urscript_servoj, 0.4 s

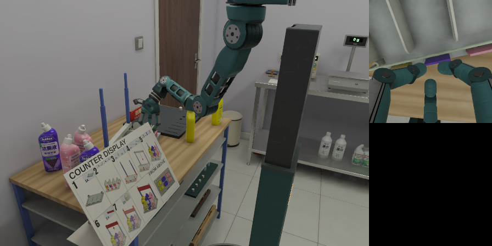R joints 22 21 83 47 -93 105, 525 -70 124, 9 10 -99, -49 -86 -13, 20, tips 0 -16 152, 18 10 152, -16 9 152. Torso joints 833. Base. Camera -182 970 718, 40 -82 -41, -89 -45 2
servoj([0.3774, 0.3678, 1.4546, 0.8175, -1.6157, 1.8264])
rq_move(221)
set_thumb([0.000, -0.016, 0.152])
set_index([0.018, 0.010, 0.152])
set_middle([-0.016, 0.009, 0.152])
set_torso([0.833])
set_base([0.000, 0.000, 0.0000])

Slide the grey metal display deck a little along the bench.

servoj([0.5200, 0.2028, 1.5013, 0.9355, -1.6547, 1.3703])
rq_move(240)
set_thumb([0.000, -0.011, 0.152])
set_index([0.014, 0.008, 0.152])
set_middle([-0.010, 0.006, 0.152])
